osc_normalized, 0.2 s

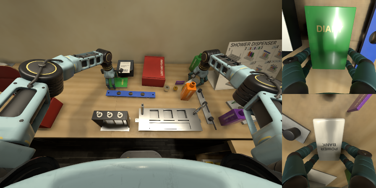R 613 -408 19, 7 -10 -99, 82 58 0, 54, tips 19 -35 130, 19 35 131, -19 35 131, -19 -35 131. L 609 195 17, 0 0 -100, -100 0 0, 84, tips 19 50 131, 19 -50 131, -19 -50 132, -19 50 131. Base. Head -1 56. Camera 127 -2 584, 55 -1 -83, -1 -100 0

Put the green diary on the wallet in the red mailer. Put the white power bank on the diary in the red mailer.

[0.001, -0.001, 0.116, 0.000, 0.000, 0.000, 0.30, 0.000, 0.000, 0.000, 0.000, 0.000, 0.000, 0.000, 0.000, 0.000, 0.000, 0.000, 0.000, -0.003, 0.002, 0.085, 0.000, 0.000, 0.000, -0.23, 0.000, 0.000, 0.000, 0.000, 0.000, 0.000, 0.000, 0.000, 0.000, 0.000, 0.000, 0.000, 0.000, 0.000, 0.000, 0.000, 0.000]
